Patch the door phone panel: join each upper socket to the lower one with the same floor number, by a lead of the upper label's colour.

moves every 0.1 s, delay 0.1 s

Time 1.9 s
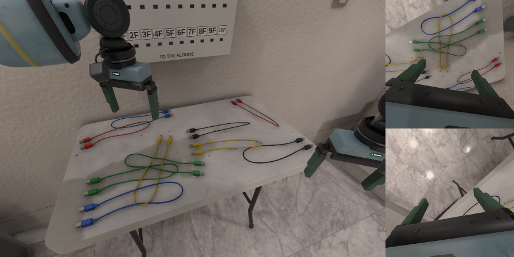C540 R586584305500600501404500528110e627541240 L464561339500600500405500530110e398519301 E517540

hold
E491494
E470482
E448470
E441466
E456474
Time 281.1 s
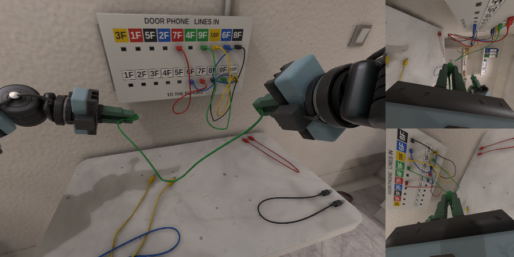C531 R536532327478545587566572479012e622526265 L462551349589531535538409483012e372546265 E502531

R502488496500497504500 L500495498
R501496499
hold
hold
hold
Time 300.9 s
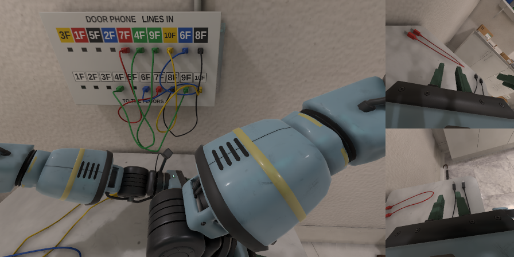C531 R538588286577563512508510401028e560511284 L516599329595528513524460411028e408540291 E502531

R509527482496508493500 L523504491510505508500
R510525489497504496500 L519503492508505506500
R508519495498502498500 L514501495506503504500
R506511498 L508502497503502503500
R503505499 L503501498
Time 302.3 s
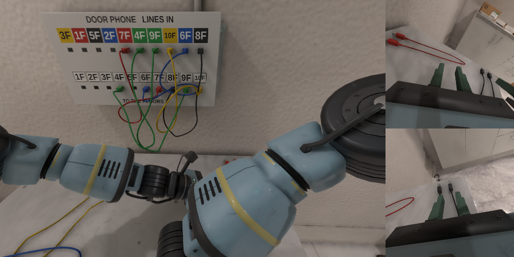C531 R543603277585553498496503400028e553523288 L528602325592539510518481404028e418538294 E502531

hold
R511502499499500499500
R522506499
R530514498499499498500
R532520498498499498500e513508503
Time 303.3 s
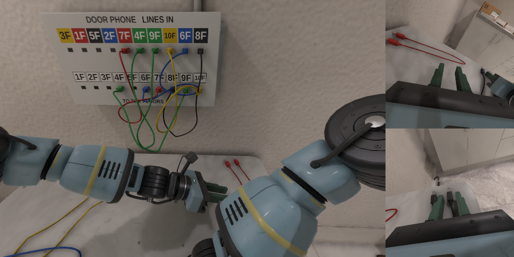C531 R558614277587550498498500400028e560529290 L528602325592539510518482403028e418538294 E502531

hold
hold
R500502500500500501472
hold
L500500500
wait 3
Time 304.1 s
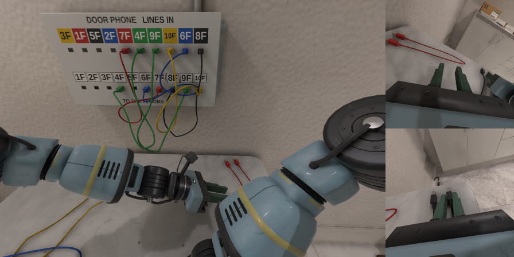C531 R558614277587550498498500400013e560529291 L528602325592539510518482403028e417539294 E502531

hold
hold
R502491498500501501500 L505502491501503500500
R503481494500502502500 L510505480503506500500
R505474484500504502500 L515506469506507501500
R505471475500507503500 L517506464508506502500
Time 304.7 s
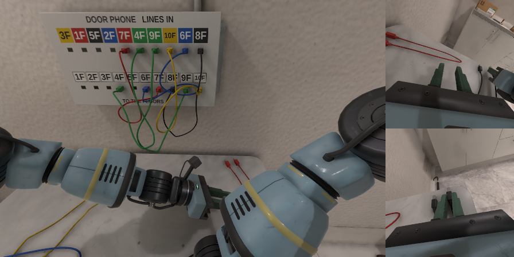C531 R559610275586551497496500400012e563526290 L530603320592538507514484402028e418540294 E502531

R500470471500510504500 L518506462509504502500
R495471470500512505500e515475490 L519504462509503503500
R495473469499513505500 L518501462506503505500e502534497
R498475470499514505500 L516497463503504506500e511513501
R502480474499512504500 L514496467500504506500e515497504
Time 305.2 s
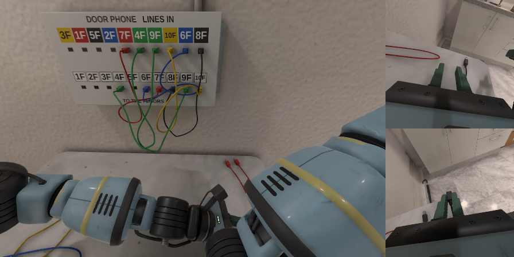C531 R558594260580558482478499402012e572513285 L540605300590543505506499400028e416559293 E502531

R505485479499510502500 L511497473499505505500e516486506
R505490486499507501500e516497495 L507497482498504504500
R503494491499504501500e515504499 L503499489498503503500
R502497496 L501499494
L500500498
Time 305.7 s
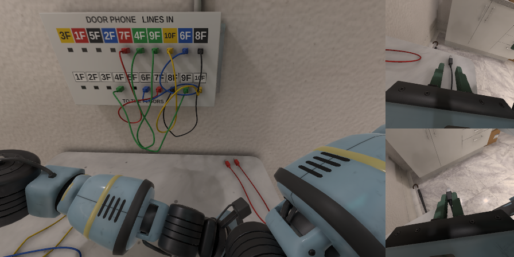C531 R560587250572561469463497407012e581509281 L545603287586551498499498400028e423554295 E502531

R500500500
hold
L502501500500499500500
L510504499501496500500
L520508498501493500500
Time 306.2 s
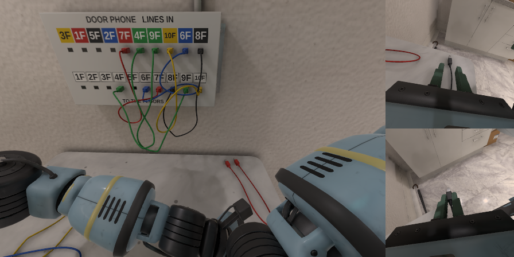C531 R560587249573561469463497407012e582509281 L546603287586551499500498400028e423555295 E502531

L527516498501490500500
L529522498501489500500e528550489
L521522498501492500500e522537489
L512518499501496500500e512523492
L505514500e505514495
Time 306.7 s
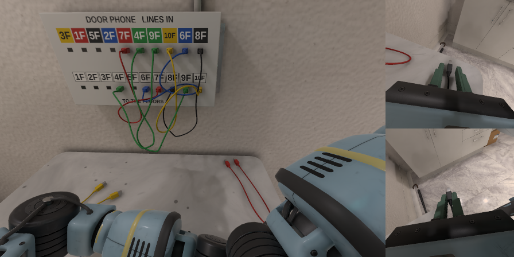C531 R560587249573561469463497407012e582509281 L558613285585551513515500401028e434577291 E502531

L502508500e502507497
L501505500500499500500e500503498
hold
hold
hold
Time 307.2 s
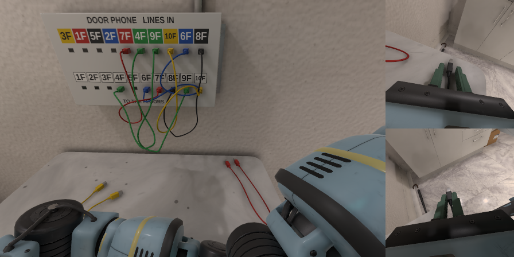C531 R560587250573561469463497407012e582509281 L559615285586549514516500401028e436581290 E502531

L501504500500500501472
L501503500
hold
hold
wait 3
R500499505501498500500 L496491504499500499500
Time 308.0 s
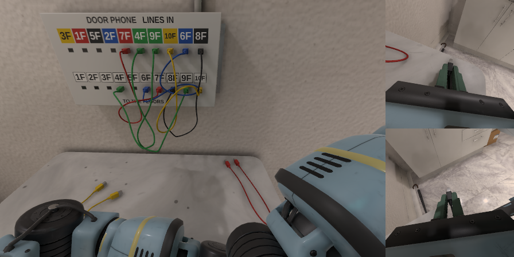C531 R560587250573561469463497407012e582509281 L559615285586550514516500401012e436581290 E502531

R500498511502495501500 L490480507497499497500
R499497522505491502500 L481474511494498494500
R498495531507487503500 L472476515492497491500e463495498
R497494536508484504500 L468480518492496488500e457497494
R496495536508484505500 L467484518491497488500e458502489
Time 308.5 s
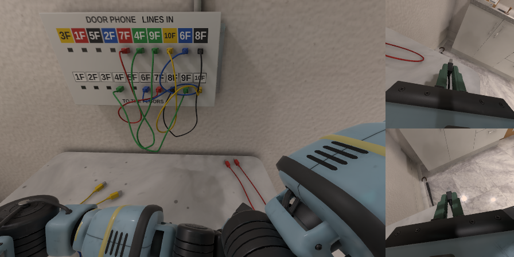C531 R560585260574566486478503402012e582507280 L549604291590542513519489403012e425577290 E502531

R496495536508484505500 L466485518491497489500e459500487
R495495536508484505500 L464485519491496489500e460495487
R493495536508484506500 L464483517490495491500e462492487
R492495536508484506500 L463481515489494493500e464489487
R491496536507485506500 L464478512490493494500e466486486
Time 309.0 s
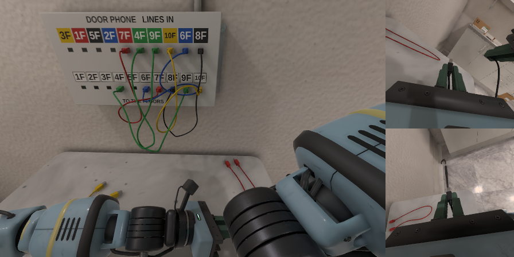C531 R557582278568572515505516401012e586504277 L532596300595527514523469408012e403576284 E502531

R489496536507485507500 L464476512490492495500
R487496536507484507500 L465475510489492496500
R485497535507484507500 L466475509489492497500
R481498535507485507500e511514504 L467473508489491497500
R478499535508485507500 L467474507489490497500
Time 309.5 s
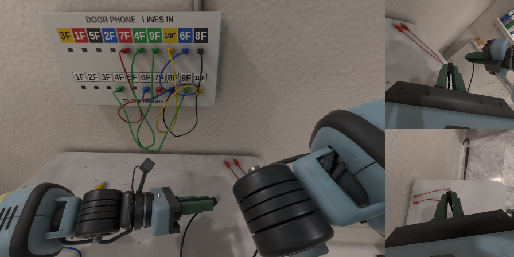C531 R549580300548576544532532411012e592504275 L511582307594523525533447422012e385568275 E502531

R473500533508485507500e503514506 L468475507489490498500e476483481
R467501531509485507500e499521511 L468474506489490498500
R460503528510486507500 L469473506489490497500
R455504526511487508500 L470473506489490496500
R451505522511488508500 L469474506490490496500
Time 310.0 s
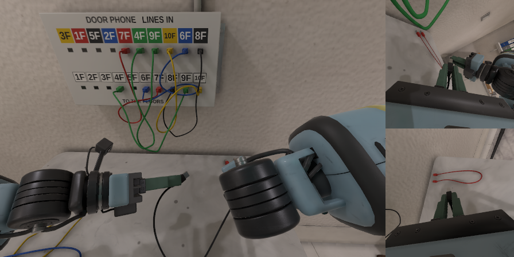C531 R534580316526572564548549427012e592514280 L495569310590525536543432440012e372559264 E502531

R450505520512489508500 L469474507490490495500
R451504519512489510500e474512511 L469474507490490494500
R453504518512490511500e476511509 L469473507491490494500
R454503516512491511500 L468473508492490493500e488484476
R456502515512492512500 L468474509493490493500
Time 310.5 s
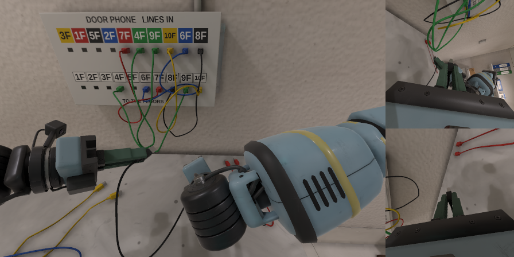C531 R506582328497556583550573453012e579520287 L476553314583525550545418466012e363551251 E502531

R458501514511493513500 L468474509493490492500
R459502513511493513500 L468474509493490491500
R462501513511493514500 L468473510494490491500
R463501512510493515500 L467472511495489491500
R464500511510494515500e483523504 L467473511496490490500
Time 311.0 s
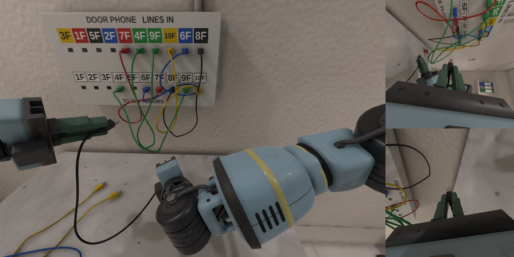C531 R484582336475534591535591476012e569532291 L458538320576519562536408485012e358546239 E502531

R465498511510494515500e481522503 L467474511496490489500
R465497513509493515500e483523502 L466473512497490489500
R466496515508493515500e483523501 L467473513498490489500
R466492519507493515500e482519499 L468472515498490489500
R469486523506494513500 L469473517498490489500
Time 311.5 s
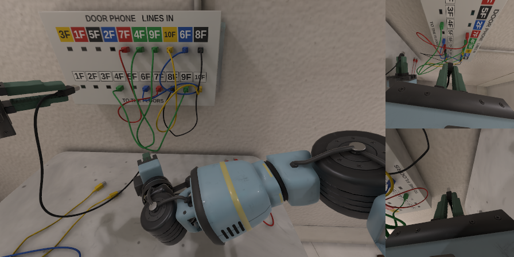C531 R465580344458509590510599495012e560543292 L440523326565509575518402496012e356544230 E502531

R480472524504496508500 L470473521499490489500
R490461522 L475476526499490489500
R497451517e501469499 L489482532500493492500
R499448511e501466498 L503490538500496496500
R499448507e501466497 L512497540
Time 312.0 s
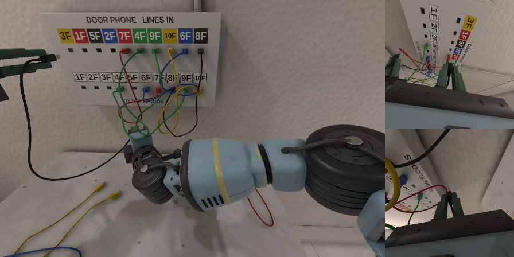C531 R457560355453500588501600500012e555540292 L429511341554500584501400500012e357543236 E502531

R499449507e500468495 L516499539e515497538
R499457508e499475495 L515500533
R500466508500500501500e500483496 L512499526
R500478507e500489497 L508500518
R501486506 L505500511
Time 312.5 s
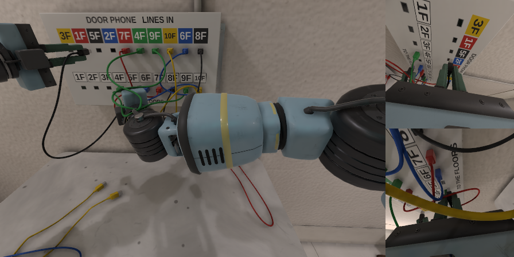C531 R456538359453500588500600500012e555526289 L437511359553500585501400500012e365543254 E502531

R500494503
L500500501
L500500500
hold
hold
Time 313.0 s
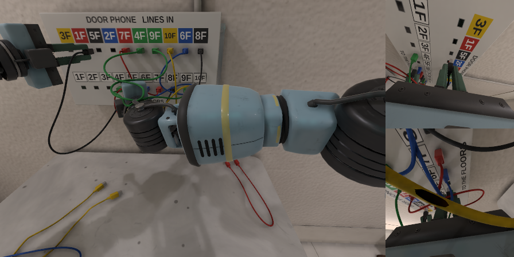C531 R457535360453500588500600500012e555524289 L437511361553500585501400500012e367543257 E502531

hold
hold
hold
hold
hold
hold
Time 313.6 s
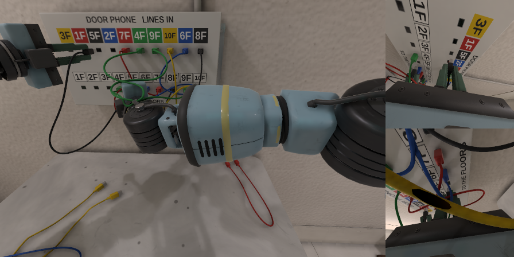C531 R457535360453500588500600500012e555524289 L438511361553500585501400500012e367543257 E502531

hold
hold
R500500504 L500500506499500500500
R500501508 L499500512499501500500
R500501510 L500500512
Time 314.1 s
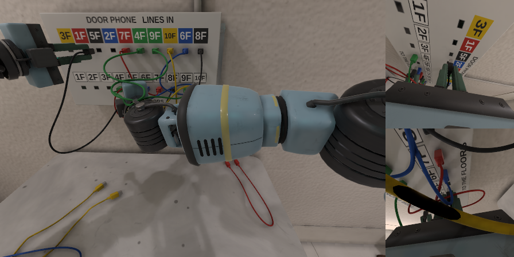C531 R457535362453500588500600500012e555524289 L438511363553501585501400501012e367543258 E502531

R500500510 L500500510
R500500507 L500500508
R500500506 L500500506
R500500505 L500500505
R500500505 L500500505
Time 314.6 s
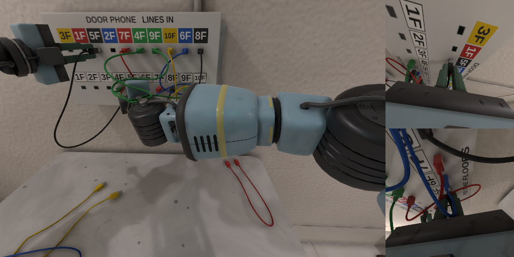C531 R457535366453500588500600500012e554526289 L437511367554501584501400501012e369543261 E502531

hold
hold
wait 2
R501500504 L500500509
R501500505 L500500516
R501500507 L500500516500499500500
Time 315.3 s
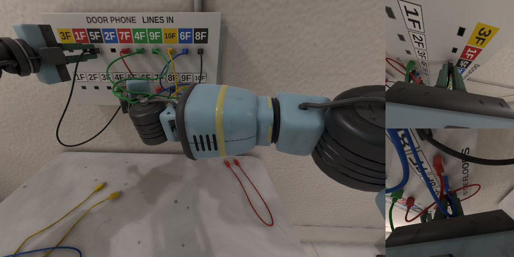C531 R457536367453500588500600500012e553526289 L438511369554501584501400501012e371543263 E502531

R500500508 L500500516
R500500511 L500500514
R501500514 L500500513
R501500516 L499500509
R501500518 L499500505
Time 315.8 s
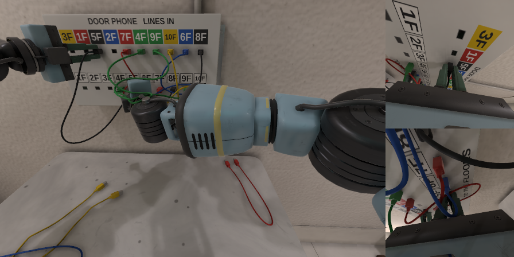C531 R457536369453500588500600500012e553527290 L438511371554502584501400502012e372543266 E502531

L500500504
hold
R502500510
R502500506e497496499
R501500505
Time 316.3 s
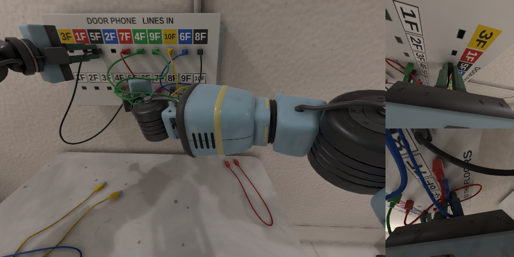C531 R456536370452500588500600500012e553528290 L438511371554502584501400502012e371543265 E502531

R501499505500501500500
hold
hold
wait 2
R501500501 L499500501
R501500498 L499500498
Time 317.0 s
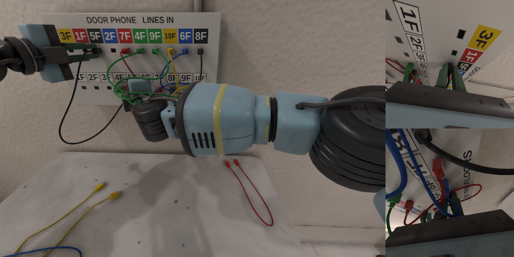C531 R457536369452500588500600500012e552526289 L438511371554502584501400501012e371543265 E502531

R501499497 L499500497
hold
hold
R501499497500500500516 L499500498500500500516
hold
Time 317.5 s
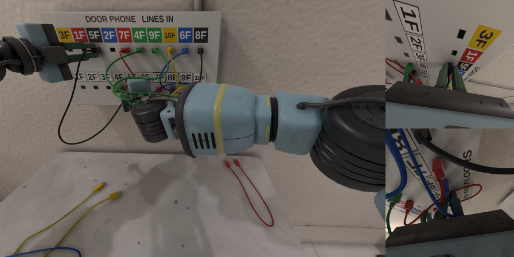C531 R456535368453500588500600500012e553526289 L438511370553501585501400501012e371543263 E502531

hold
hold
R501501501 L500501500
L499500499
R505500491 L494500491
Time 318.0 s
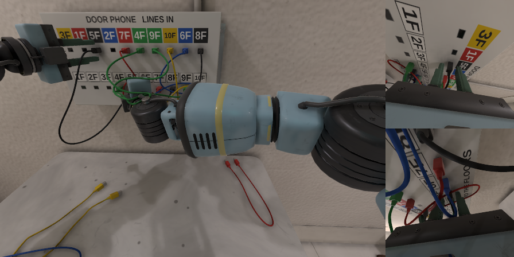C531 R457535368453500588500600500028e553526289 L438511369553501585501400501028e371543263 E502531

R512500477 L486500478e485498478
R513499475 L486499476
R507499487 L493498487
L499501498
R500501501
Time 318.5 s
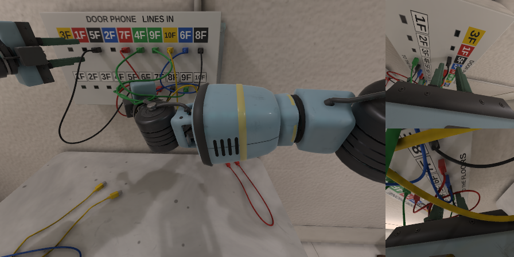C531 R461535360453500588500600500028e560524289 L433510362553501585501400501028e366542256 E502531

hold
hold
hold
hold
hold
hold
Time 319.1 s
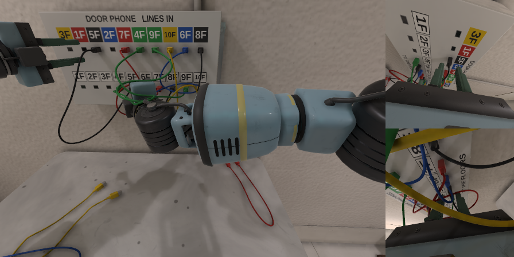C531 R461535360453500588500600500028e560524289 L433511362553501585501400501028e366542255 E502531

R503506496 L494500493
R505513491 L488500485
R505520489e507507502 L483499477
R504525491e504511503 L480499472
R503529494e502516504 L479500471
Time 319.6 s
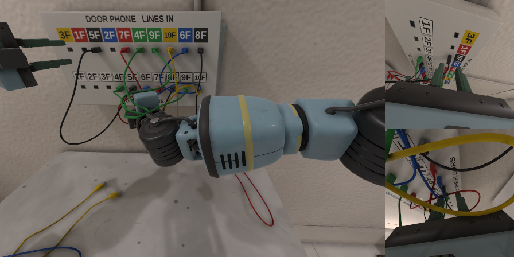C531 R463542356453500588500600500028e562526290 L427511354553501585501400501028e362543249 E502531

R502530497e501517504 L480501472
R501526499 L484501476
R500520500 L488500481
R500512500 L492499486
R500509500 L495500491
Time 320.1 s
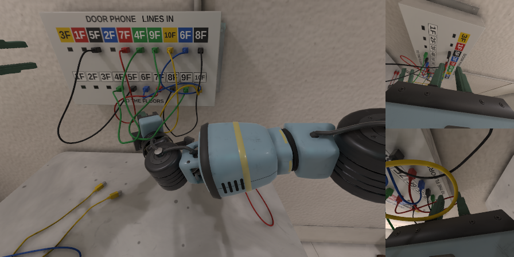C531 R464555355453500588500600500028e563534291 L418511341553501585501400501028e357543233 E502531

L497500496
R500501500
L500500501
hold
hold
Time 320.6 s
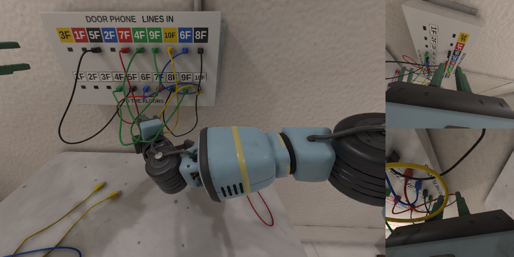C531 R464556355453500588500600500028e563536292 L417511340554501584501400501028e356543230 E502531

hold
hold
hold
R500513499500500500487 L500505503501501503500
R500528497e497517502 L501510507502503506500
